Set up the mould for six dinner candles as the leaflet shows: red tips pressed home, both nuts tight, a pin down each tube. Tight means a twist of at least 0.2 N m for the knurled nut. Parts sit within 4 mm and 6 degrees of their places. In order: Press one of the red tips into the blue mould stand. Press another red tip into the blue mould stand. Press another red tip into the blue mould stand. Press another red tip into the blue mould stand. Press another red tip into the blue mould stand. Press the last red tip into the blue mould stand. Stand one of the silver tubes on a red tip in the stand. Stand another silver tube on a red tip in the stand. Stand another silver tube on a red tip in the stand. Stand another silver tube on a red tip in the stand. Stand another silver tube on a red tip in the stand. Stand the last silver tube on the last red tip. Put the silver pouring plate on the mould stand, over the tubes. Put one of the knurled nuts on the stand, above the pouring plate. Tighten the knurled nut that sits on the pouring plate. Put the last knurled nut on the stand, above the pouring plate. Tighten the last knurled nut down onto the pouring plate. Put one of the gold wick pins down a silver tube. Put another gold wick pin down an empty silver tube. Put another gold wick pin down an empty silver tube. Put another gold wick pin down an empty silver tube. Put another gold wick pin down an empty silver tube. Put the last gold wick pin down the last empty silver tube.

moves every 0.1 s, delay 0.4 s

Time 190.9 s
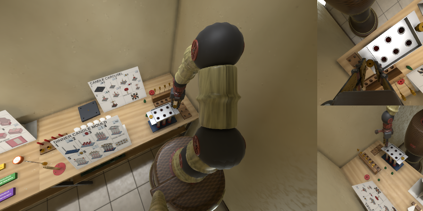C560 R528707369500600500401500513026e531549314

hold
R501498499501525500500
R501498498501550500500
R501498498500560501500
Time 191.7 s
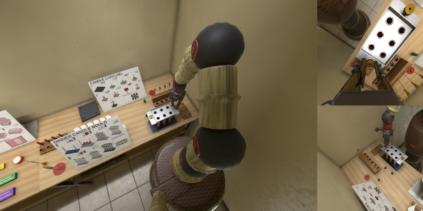C560 R529707369501600500424500565026e531549314

R500498498501562500500
R500498498500562500500
R500498498500561501500
R500498498501561501500
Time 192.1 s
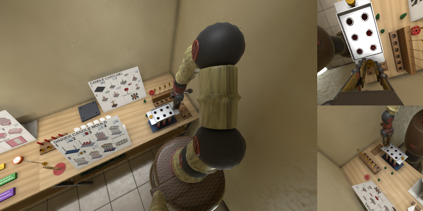C560 R529707368500600500503500600025e532549314

R500498498500561501500
R500498498500561501500
R499498499500561501500
R500498499500561501500
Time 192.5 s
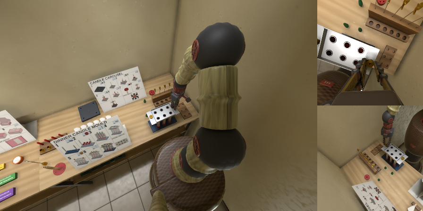C560 R529707368500600500573500568026e532549314

R500498499500561501500
R500498499501562501500
R500498499501562501500
R500498499501561501500
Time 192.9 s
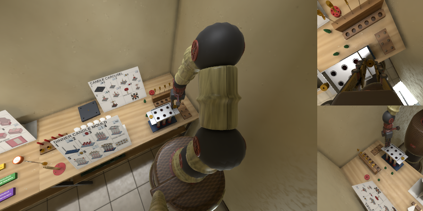C560 R528708368501600500599499486026e532548314

R500498500500561501500
R500498500500561501500
R501498500500561501500
R501498500500561500500
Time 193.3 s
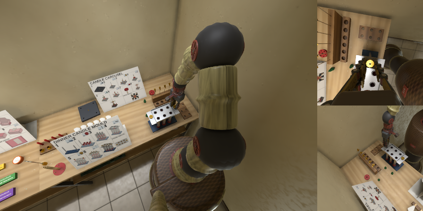C560 R528708368500600500551500414026e531549314

R501498499500562500514
R501498499500562500508
R501498499500557500500
R501498499500536500500
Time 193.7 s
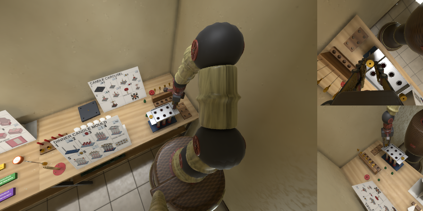C560 R528708369500600500454500411026e531549314

R500498499500514500500
R500498499
hold
hold
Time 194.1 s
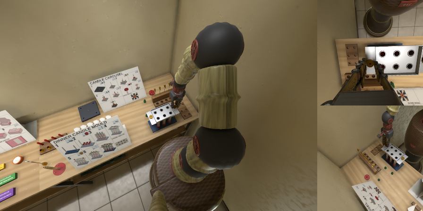C560 R528708369500600500406500467029e531549314

hold
R500499499500475500500
R499499498500450500500
R499499498500439500500
R500498498500439500500
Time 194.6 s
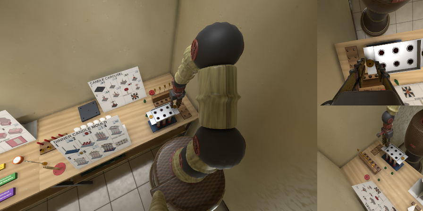C560 R528707369500600500405500469034e531549314

R500498497500439500500
R500498497500439499500
R501499498500439499500
R501499498500439500500
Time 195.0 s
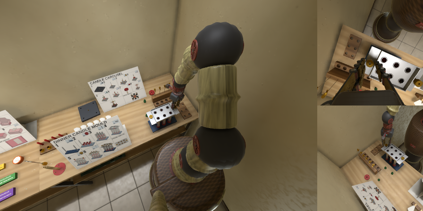C560 R528708369500600500446500416034e531549314

R501499498500439500500
R501498498500439500500
R502498498500439499500
R502498499500439499500
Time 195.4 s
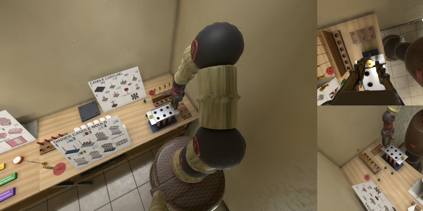C560 R528708368500600500532500405034e531549314

R501499499500439500500
R501499499500439500500
R502499499500438500500
R502498500500438499500
